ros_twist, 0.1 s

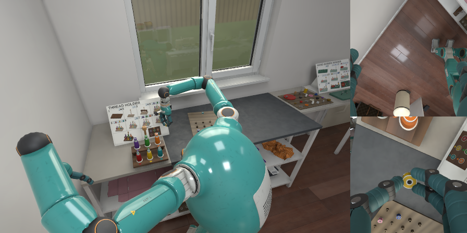R 450 -178 198, 3 -1 -100, 98 -21 3, 9, tips 0 -15 145, 12 11 147, -12 11 146. L 316 484 358, 0 0 -100, 0 -100 0, 126, tips 0 75 145, 12 -74 147, -12 -74 147. Base. Camera -195 528 892, 52 -65 -56, -80 -60 -6

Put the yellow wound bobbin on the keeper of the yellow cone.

right_twist: {linear: {x: 0.021, y: 0.284, z: 0.004}, angular: {x: -0.03, y: 0.00, z: 0.66}}
right_gripper: {position: 0.000}
right_thumb: {thumb_x: 0.000, thumb_y: 0.000, thumb_z: 0.000}
right_index: {index_x: 0.000, index_y: 0.000, index_z: 0.000}
right_middle: {middle_x: 0.000, middle_y: 0.000, middle_z: 0.000}
left_twist: {linear: {x: 0.000, y: 0.000, z: 0.000}, angular: {x: 0.00, y: 0.00, z: 0.00}}
left_gripper: {position: 0.126}
left_thumb: {thumb_x: 0.000, thumb_y: 0.000, thumb_z: 0.000}
left_index: {index_x: 0.000, index_y: 0.000, index_z: 0.000}
left_middle: {middle_x: 0.000, middle_y: 0.000, middle_z: 0.000}
cmd_vel: {linear: {x: 0.000, y: 0.000}, angular: {z: 0.00}}
